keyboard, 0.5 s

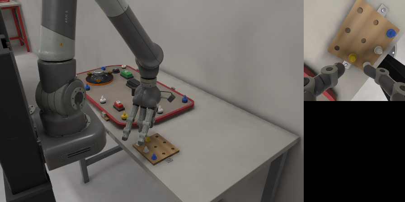R -29 579 840, -5 100 -8, -39 -10 -91, 34, tips 0 -30 176, 30 121 160, 0 28 178, -30 124 157. Base. Camera 1516, -1 48 87, 100 2 0

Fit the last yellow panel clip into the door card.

> d1 f8 s2 index 0 0 1
